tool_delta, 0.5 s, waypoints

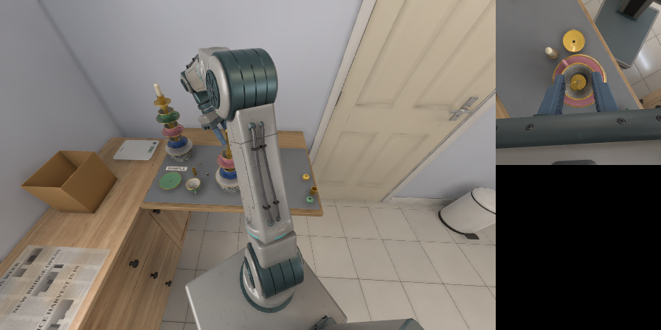R -80 440 535, 40 89 -23, -48 -1 -88, 33. Base. Head -31 48. Camera 1553, 0 74 67, 100 0 0

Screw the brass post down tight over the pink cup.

R470499558520512462500 E501500
